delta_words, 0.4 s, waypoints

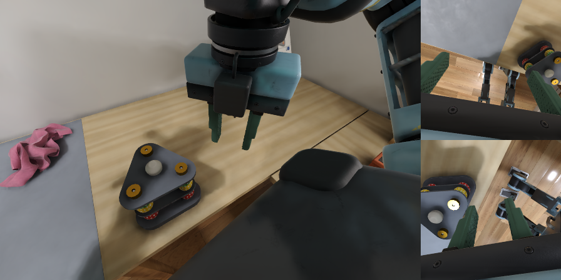R 33 184 171, 1 100 0, 94 -1 -33, 38. L -375 44 101, 0 100 0, 79 0 62, 110. Base. Head -38 48. Camera 431, 0 75 67, 100 0 0

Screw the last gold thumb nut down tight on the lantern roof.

done
